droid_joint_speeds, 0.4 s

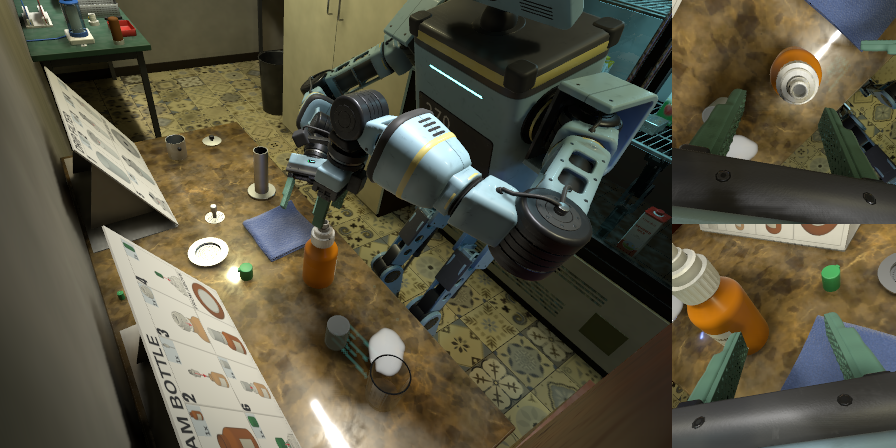R joints 59 38 -64 121 -153 48 37, 478 -27 940, 58 63 -52, 70 -71 -8, 69. L joints 105 32 -79 105 -96 93 15, 483 109 1039, 12 -8 -99, -83 -55 -6, 65. Torso joints 467. Base. Camera 777 592 1524, -40 -62 -67, -88 46 11

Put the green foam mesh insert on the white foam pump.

[0.15, -0.05, 0.20, 0.18, 0.06, 0.91, 0.42, 0.50, -0.03, 0.12, 0.05, 0.19, -0.16, -0.07, 0.72, 0.41, 0.000, 0.000, 0.000, 0.000]
